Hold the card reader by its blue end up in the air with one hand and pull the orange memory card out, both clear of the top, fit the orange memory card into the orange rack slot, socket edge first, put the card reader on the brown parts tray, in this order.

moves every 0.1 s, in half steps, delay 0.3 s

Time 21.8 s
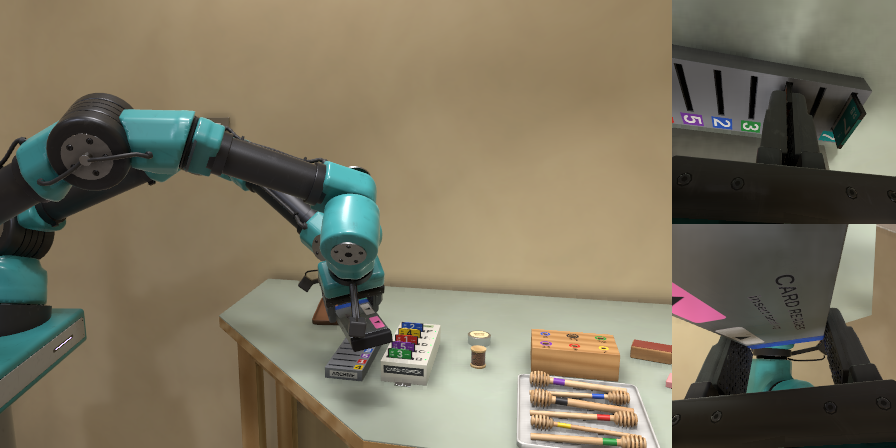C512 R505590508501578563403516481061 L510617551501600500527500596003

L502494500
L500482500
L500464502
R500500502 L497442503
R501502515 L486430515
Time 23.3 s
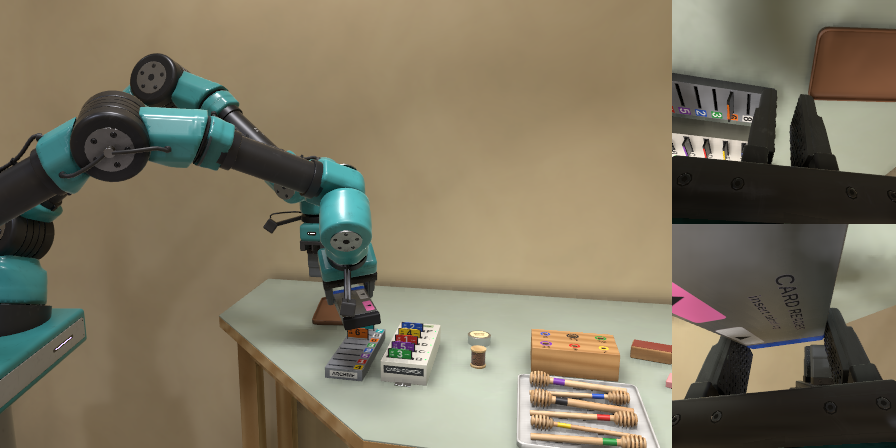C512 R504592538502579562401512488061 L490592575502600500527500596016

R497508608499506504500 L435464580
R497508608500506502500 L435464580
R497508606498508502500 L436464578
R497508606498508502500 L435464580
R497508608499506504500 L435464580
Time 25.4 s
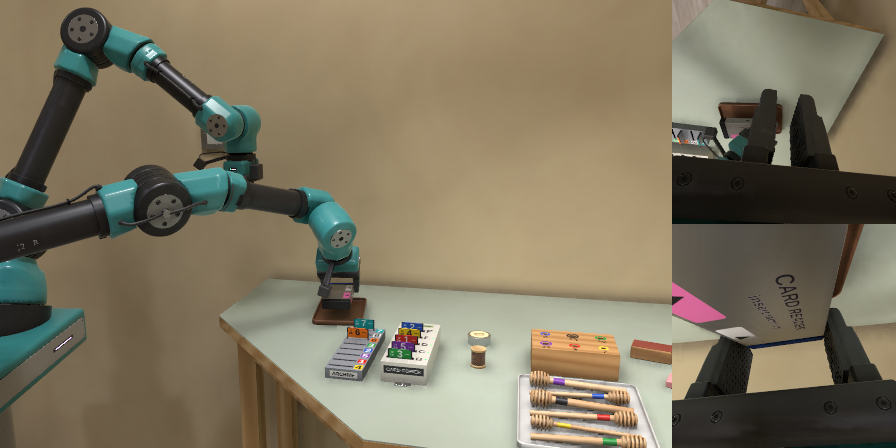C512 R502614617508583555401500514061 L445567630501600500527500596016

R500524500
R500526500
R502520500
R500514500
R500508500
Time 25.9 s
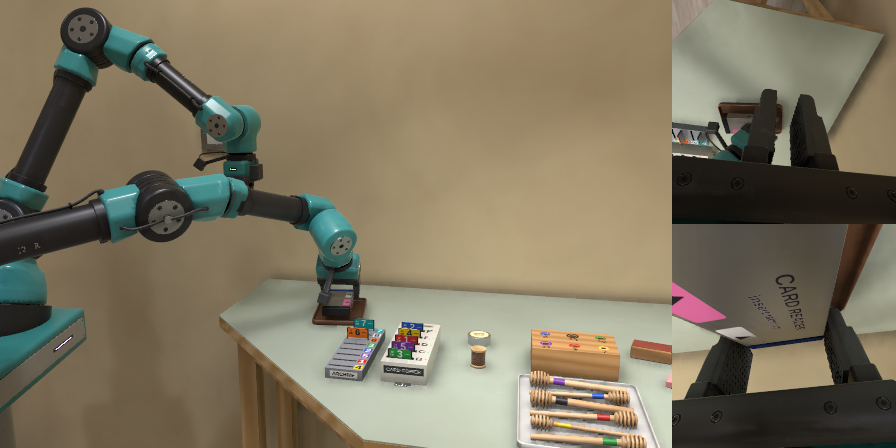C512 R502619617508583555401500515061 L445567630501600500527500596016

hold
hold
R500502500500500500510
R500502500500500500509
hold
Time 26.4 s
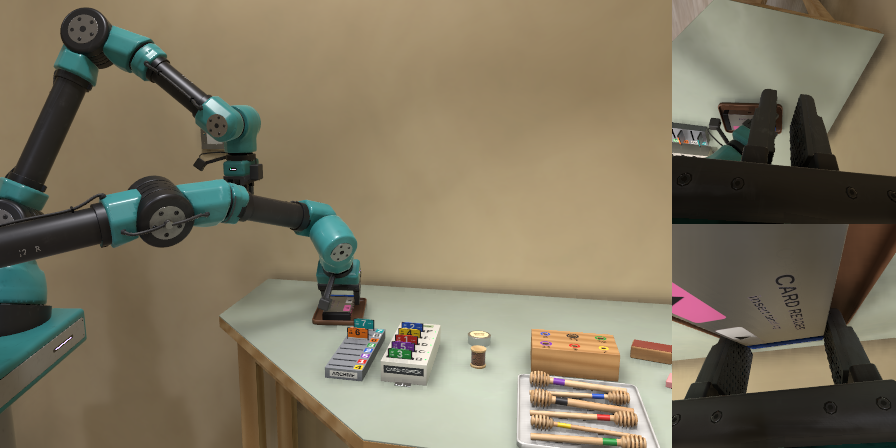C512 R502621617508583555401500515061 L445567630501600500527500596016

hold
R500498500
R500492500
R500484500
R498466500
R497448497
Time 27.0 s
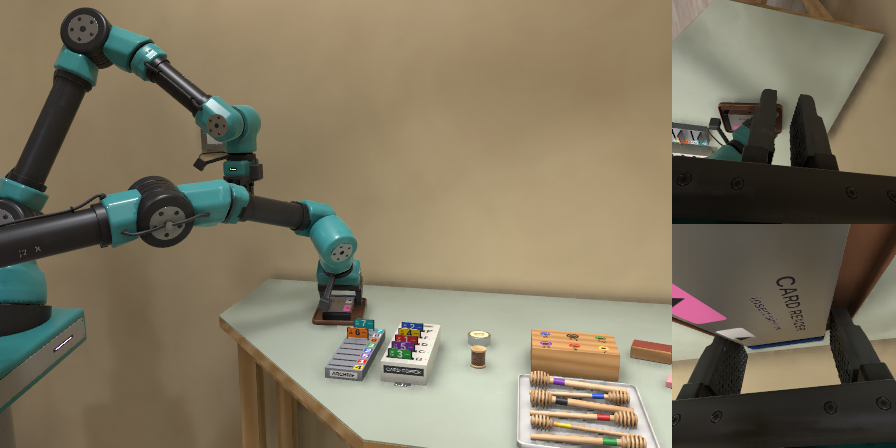C512 R502621617508583555401500515070 L445567630501600500527500596016

R494432490
R487426483
R481426475
R479432473
R482450478
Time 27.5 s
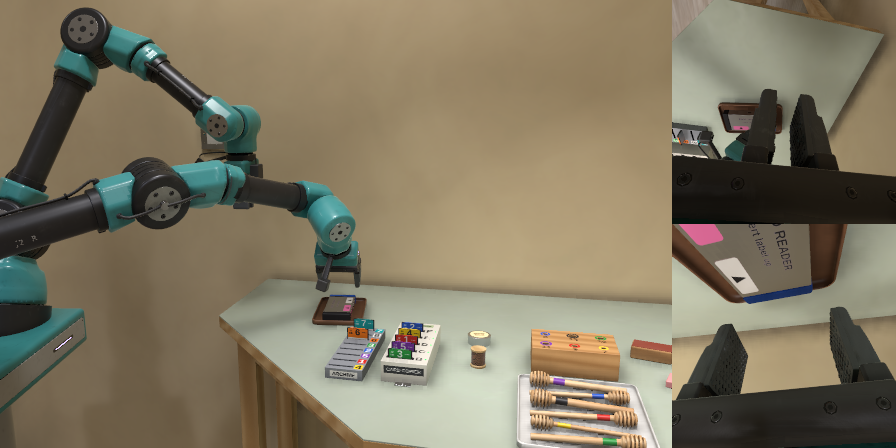C512 R501608616508583555401500515070 L445567630501600500527500596016

R487466485
R493486494
R498496500
hold
hold
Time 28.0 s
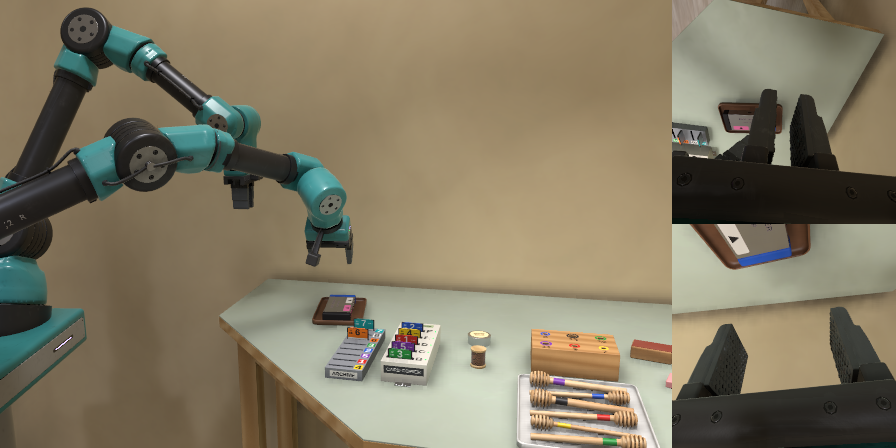C512 R497594610508583555401500515070 L445567630501600500527500596016

hold
hold
hold
hold
hold
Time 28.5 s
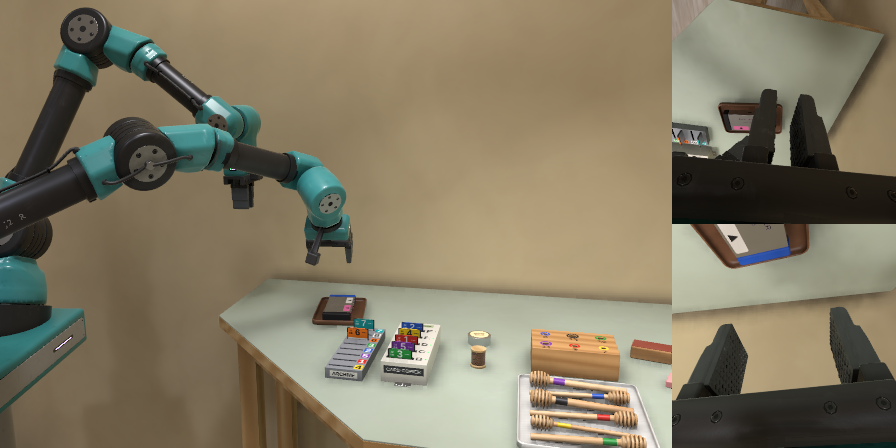C512 R497594610508583555401500515070 L445567630501600500527500596016

hold
hold
hold
hold
hold
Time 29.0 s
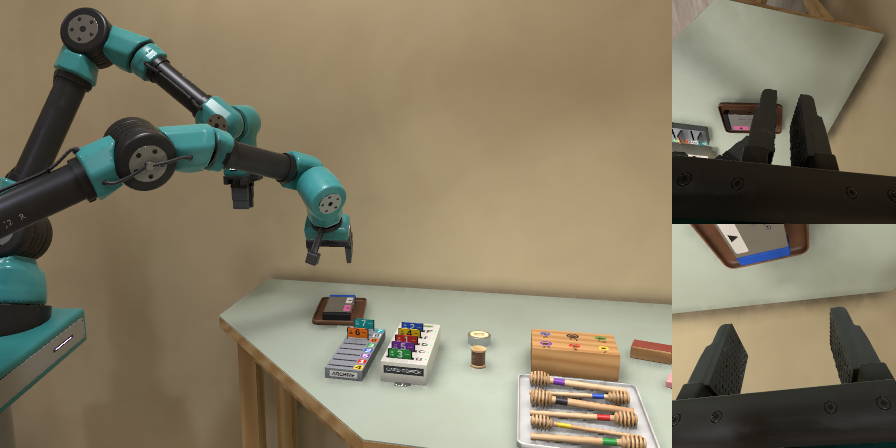C512 R497594610508583555401500515070 L445567630501600500527500596016

done
